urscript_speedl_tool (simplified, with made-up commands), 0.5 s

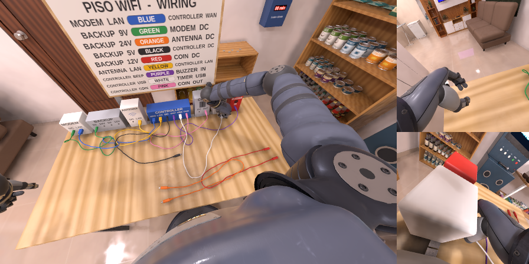R 148 606 563, 0 99 10, 100 0 6, 12, tips 15 32 124, 24 61 125, 7 57 125, -10 40 59, -21 40 54. L -549 446 99, -12 93 34, 94 0 33, 22, tips 14 -28 124, 23 -65 125, 7 -66 125, -10 -40 66, -22 -39 59. Base. Head -26 54. Camera 621, 0 81 58, 100 0 0

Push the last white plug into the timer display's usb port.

right: speedl(in_tool([-0.021, 0.002, -0.039, 0.00, 0.03, -0.03]), a=5)
right: rq_move(254)
right: set_thumb([0.003, 0.022, -0.012])
right: set_index([-0.002, -0.010, -0.003])
right: set_middle([0.000, -0.010, -0.004])
right: set_ring([0.000, 0.002, -0.003])
right: set_little([-0.001, 0.003, -0.004])
left: speedl(in_tool([0.000, 0.000, 0.000, 0.00, 0.00, 0.00]), a=5)
left: rq_move(195)
left: set_thumb([0.000, 0.000, 0.000])
left: set_index([0.000, 0.000, 0.000])
left: set_middle([0.000, 0.000, 0.000])
left: set_ring([0.000, 0.000, 0.000])
left: set_little([0.000, 0.000, 0.000])
set_base([0.000, 0.000, 0.000])
set_head([0.00, 0.00])
